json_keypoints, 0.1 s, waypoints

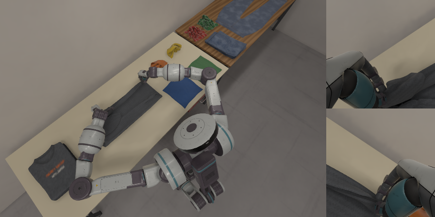R 911 -55 848, 3 1 -100, 97 25 3, 1, tips 23 50 151, 30 71 153, 6 72 153. L 749 422 920, 4 2 -100, -96 -26 -4, 0, tips 22 -50 151, 30 -70 154, 6 -68 153. Base. Camera 43 294 2178, 35 -24 -90, -53 -85 2
{"right": {"points": [907.7, -56.1, 967.5, 901.5, -57.3, 847.3, 921.4, -52.1, 847.9], "thumb": [22.8, 50.1, 150.6], "index": [30.0, 70.5, 153.3], "middle": [5.7, 71.5, 152.8]}, "left": {"points": [744.9, 419.6, 1039.7, 739.6, 419.0, 919.4, 758.8, 424.3, 920.2], "thumb": [22.2, -49.7, 151.4], "index": [29.8, -69.9, 153.8], "middle": [5.9, -68.4, 152.7]}, "base": [0.0, 0.0, 0.000]}

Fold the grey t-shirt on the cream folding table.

{"right": {"points": [902.7, -56.9, 963.1, 896.4, -58.3, 842.8, 916.2, -53.1, 843.5], "thumb": [22.9, 53.5, 149.5], "index": [29.9, 67.4, 152.3], "middle": [5.7, 70.8, 152.5]}, "left": {"points": [718.2, 413.9, 1015.4, 712.4, 412.8, 895.1, 731.7, 418.0, 895.8], "thumb": [22.4, -55.6, 149.5], "index": [29.6, -64.1, 151.8], "middle": [5.9, -67.6, 152.4]}}
